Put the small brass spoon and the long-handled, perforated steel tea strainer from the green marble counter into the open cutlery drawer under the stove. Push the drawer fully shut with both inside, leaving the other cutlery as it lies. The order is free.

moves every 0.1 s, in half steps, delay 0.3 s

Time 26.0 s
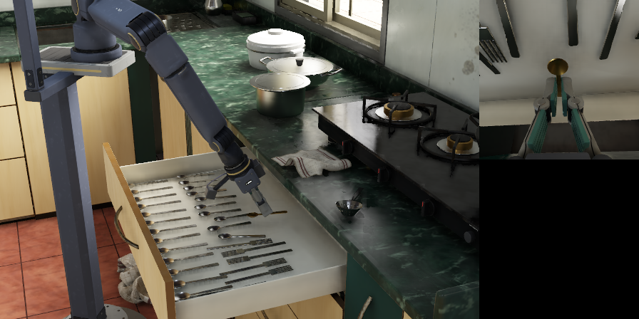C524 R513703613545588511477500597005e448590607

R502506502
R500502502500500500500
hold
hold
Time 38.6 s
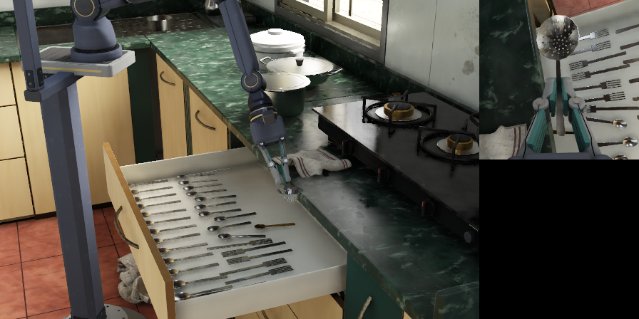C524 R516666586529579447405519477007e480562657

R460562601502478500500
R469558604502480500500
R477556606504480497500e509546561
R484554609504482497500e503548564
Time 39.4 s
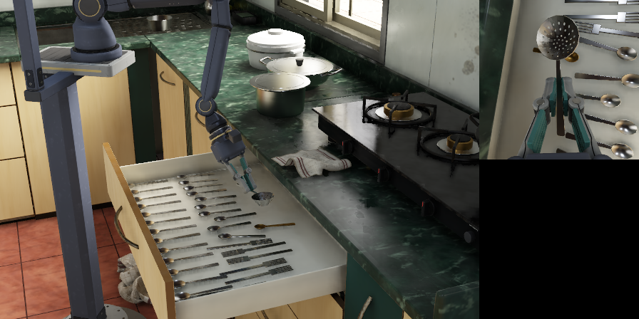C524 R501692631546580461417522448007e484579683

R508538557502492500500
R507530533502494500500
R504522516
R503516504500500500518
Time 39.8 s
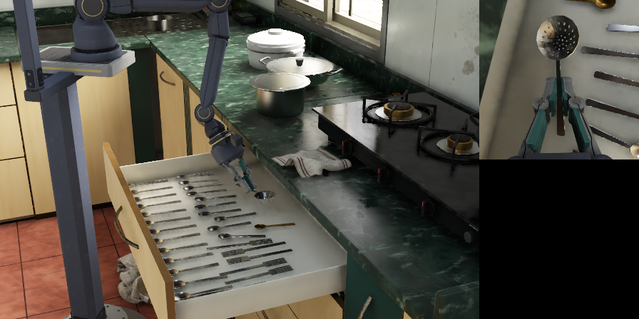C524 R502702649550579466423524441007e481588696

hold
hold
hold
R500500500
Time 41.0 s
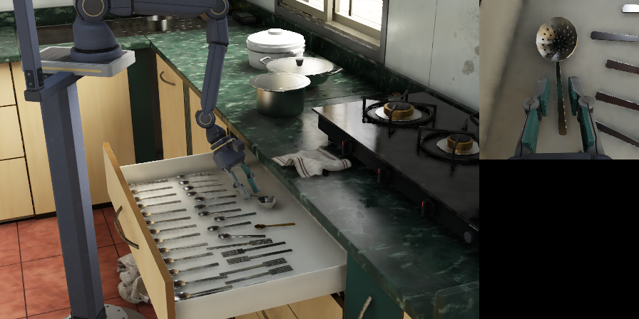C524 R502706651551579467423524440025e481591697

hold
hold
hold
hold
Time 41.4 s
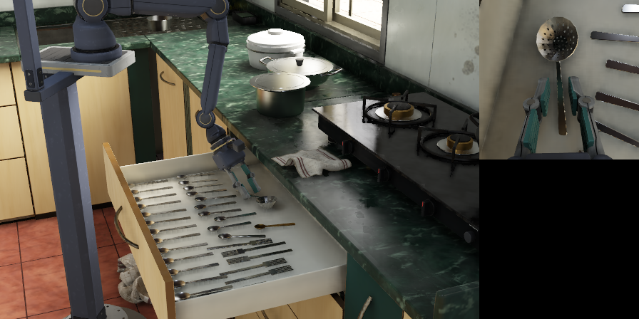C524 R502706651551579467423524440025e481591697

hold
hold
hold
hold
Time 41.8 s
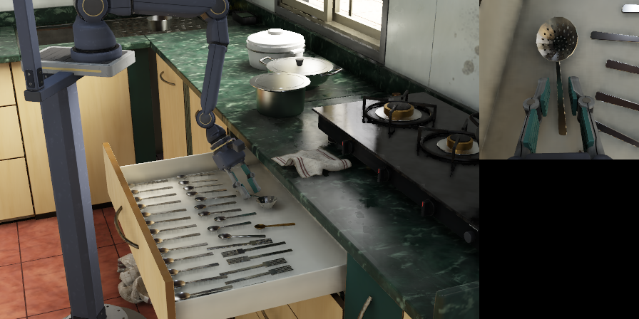C524 R502706651551579467423524440025e481591697

hold
hold
hold
hold
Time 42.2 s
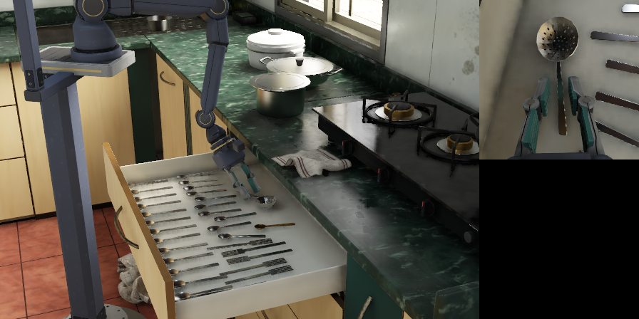C524 R502706651551579467423524440025e481591697

hold
R494488501
R485476496
R465462481502502502500
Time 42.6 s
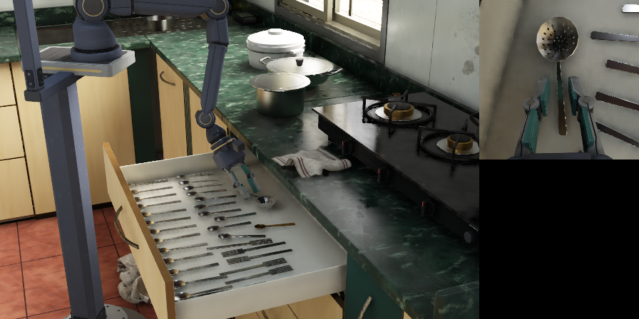C524 R502706651551579467423524440025e481591697

R444454464502504502500
R427450446502504502500e513468452
R418450433503506504500e513474435
R410450426503508504500e512480430
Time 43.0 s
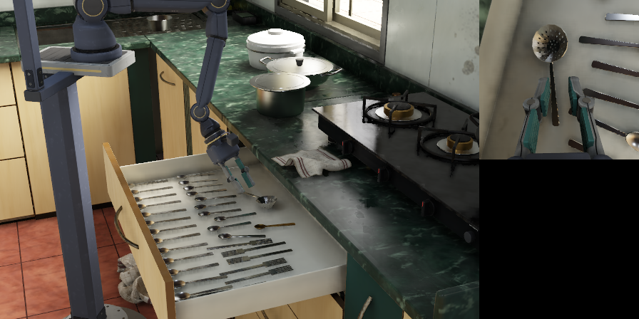C524 R495698647550580467422524442025e482585695

R406452425503508504475e507488424
R407452427503506504500e505494421
R405450429503506504500e500498415
R405452431503508504500e495500412
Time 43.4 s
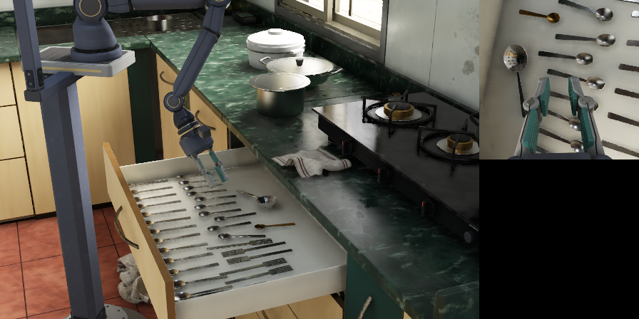C524 R476687632546582466419523446025e484580680

R403452431503508504500e489504407
R399454434501508504500e482510402
R399458434503508504500
R397468434503508504500
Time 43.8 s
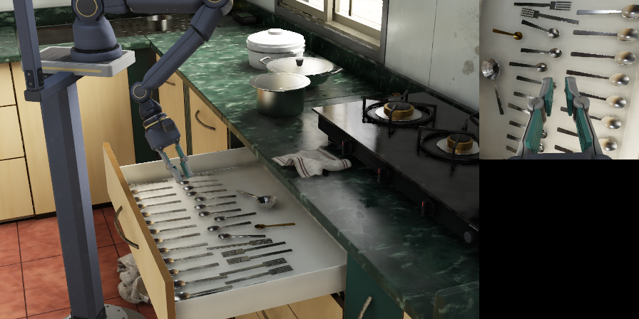C524 R455676617542584466416522451008e483580660

R396478434503510506500
R397502434505510505500
R404530435505512505500
R425566444503512506500
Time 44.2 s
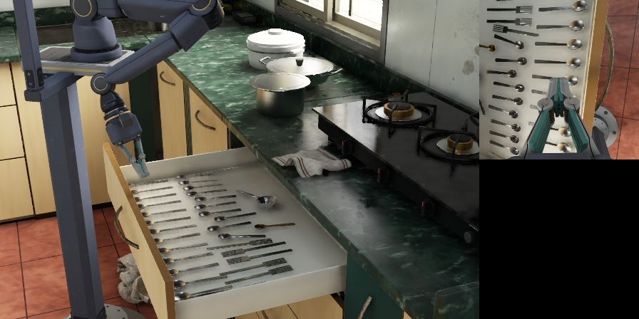C524 R433668603537586465412520457000e475584637

R449592455503510506500
R478600473503506504500
R500592488500504502500
R510566497
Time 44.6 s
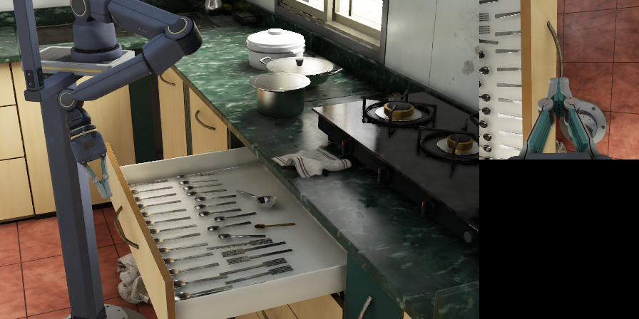C524 R416681590532589466409519464000e463596622

R510538501
R506518501
hold
hold
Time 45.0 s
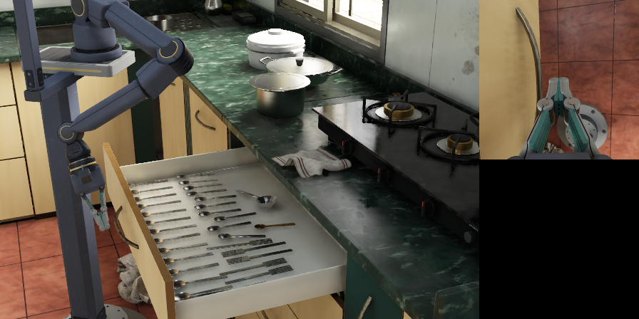C524 R416696589531589466408519466000e460605622

hold
R510498503
R523498507
R538500513500498500500
R553500517500492500500
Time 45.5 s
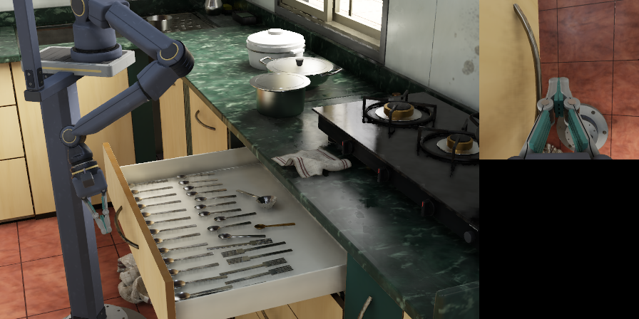C524 R417697589530589466408518466000e461605622

R580500525502486498500
R595500531500482498500
R608500535500478498500
R612500536500476498500
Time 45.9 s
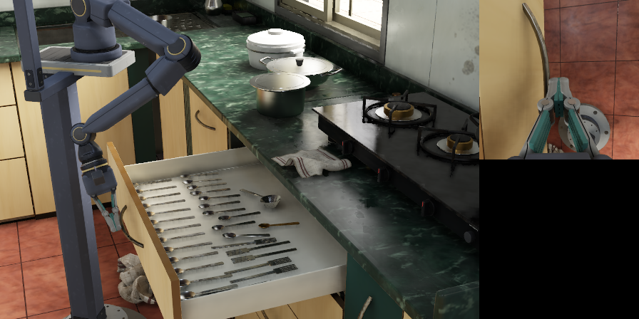C524 R425697592531589467409517463000e467601629

R615500538499476496500
R615500538501476496500
R615500538501476496500
R613500538499476496500
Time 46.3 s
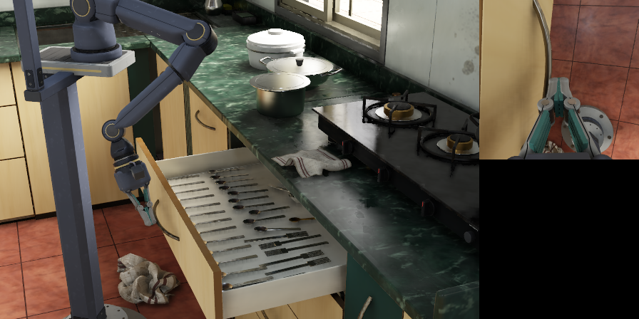C524 R447696599535589471415517449000e477595643

R615500540499476496500
R613500540502476498500
R611500541502476498500
R605500539501476496500
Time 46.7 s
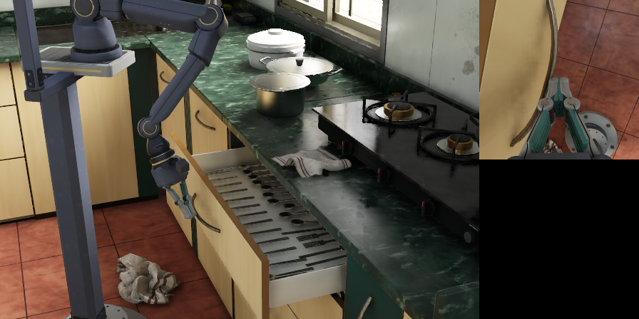C524 R470697606540589477425517436000e482589656

R594500535501480496500
R581502531500482498500
R564502525500486498500
R549502519500488498500
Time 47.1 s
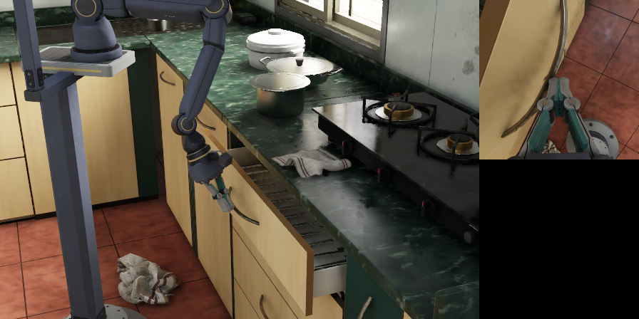C524 R492696614544588485437518425000e484585663

R534502513
R523502509500496500500
R510500503500498500500
hold
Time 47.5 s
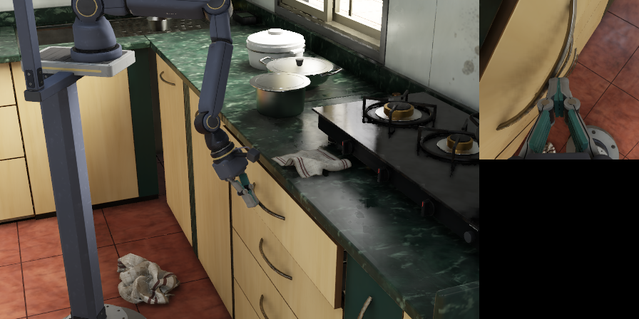C524 R505696618546588488444518419000e484584666

hold
R491498495
R479496493500500500540
R462492487500500500540
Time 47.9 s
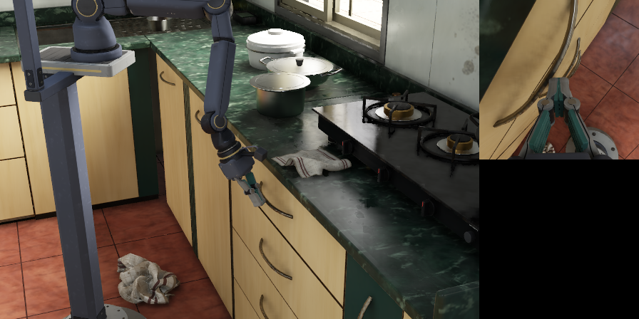C524 R507697619546588489445518418000e484584666

R447486481500500500540
R436478475500500500540
R432470474500500500540
R436466479502500500540
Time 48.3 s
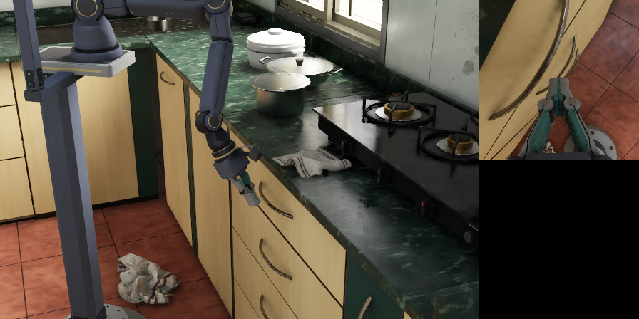C524 R501695617546588489445518418000e484583664

R445466482502500500540
R462474487500500500540
R478484491500500500540
R489492495500500500540
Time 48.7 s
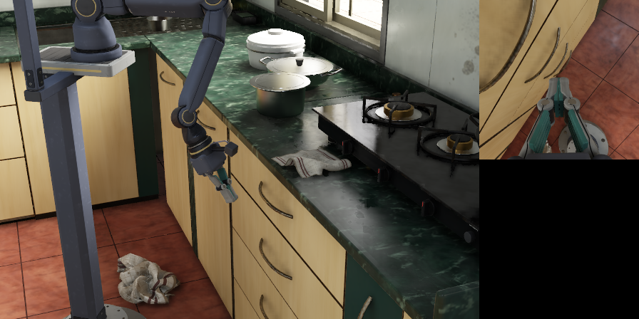C524 R486688612546588490445519418000e483580659

R496498499500500500540
R500500500500500500540
R500502500500500500540
R500500500500500500540
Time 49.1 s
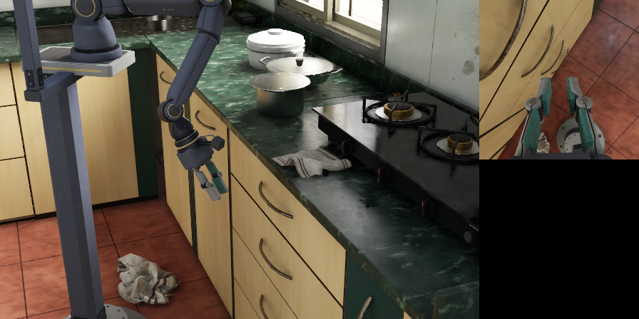C524 R482685610546588489445519418030e483579658

R500500502500500500540
R500500500500500500535
hold
hold
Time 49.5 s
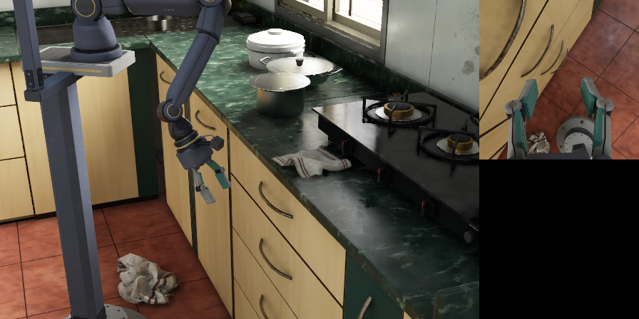C524 R482685610546588489445519418066e483579658

hold
hold
hold
hold
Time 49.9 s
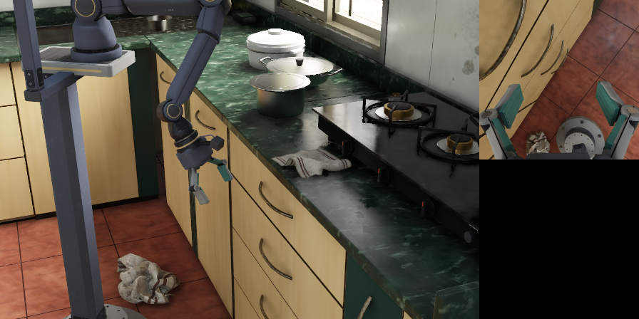C524 R482685610546588489445519418096e483579657

hold
hold
hold
hold
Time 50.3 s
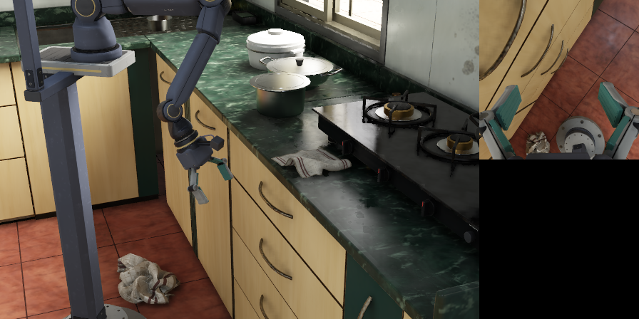C524 R482685610546588489445519418096e483579657

hold
hold
hold
hold
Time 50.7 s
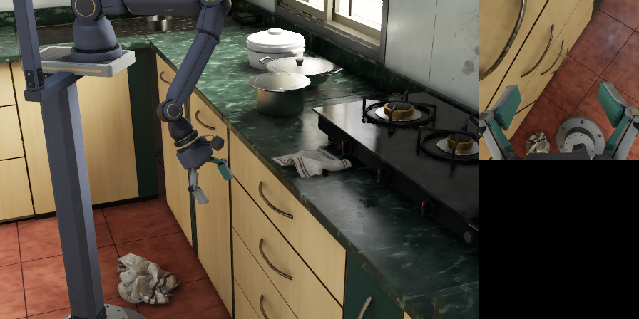C524 R482685610546588489445519418096e483579657

done
